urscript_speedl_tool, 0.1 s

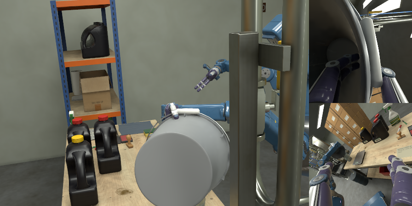R 269 408 1908, -61 26 -75, -46 66 60, 126, tips 0 -75 146, 12 74 147, -12 74 147. L 49 324 985, 5 -21 -98, -19 -96 20, 0, tips 0 8 144, 12 -10 146, -12 -8 145. Camera 761, -2 26 96, 100 7 0

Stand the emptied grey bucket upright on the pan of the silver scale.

speedl(in_tool([0.000, 0.000, 0.000, 0.00, 0.00, 0.00]), a=5) # right
rq_move(0) # right
set_thumb([0.000, 0.000, 0.000]) # right
set_index([0.000, 0.000, 0.000]) # right
set_middle([0.000, 0.000, 0.000]) # right
speedl(in_tool([0.000, 0.000, 0.000, 0.00, 0.00, 0.00]), a=5) # left
rq_move(255) # left
set_thumb([0.000, 0.000, 0.000]) # left
set_index([0.000, 0.000, 0.000]) # left
set_middle([0.000, 0.000, 0.000]) # left
